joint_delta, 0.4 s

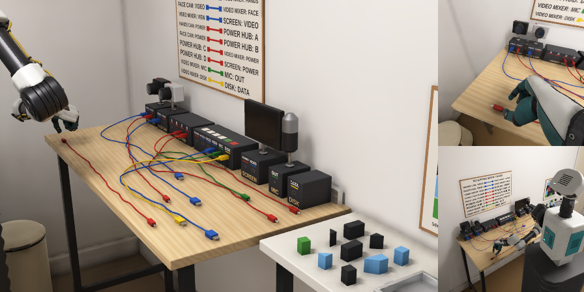R joints -45 30 127 -25 -61 120, 262 -381 57, 48 12 -87, 25 -97 0, 12, tips 15 28 124, 15 66 126, 6 43 74, -10 40 66, -22 39 59. Torso joints 415. Base. Camera -1719 -431 600, 92 -23 -31, -25 -97 -3

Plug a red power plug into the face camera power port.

R571417435487532426500t500500500i500500500m500500500r500500500l500500499 B500500500
